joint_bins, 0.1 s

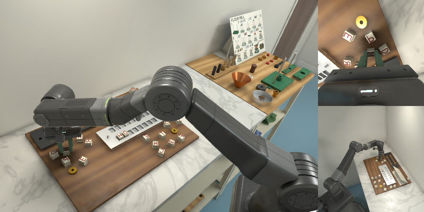R joints -9 71 38 0 71 61, 778 48 860, 0 0 -100, 79 62 0, 21. Torso joints 478. Base. Camera 353 530 1588, 18 -76 -63, -93 -34 14

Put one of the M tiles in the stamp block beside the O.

129 125 132 128 127 121 0 128 128 128 128
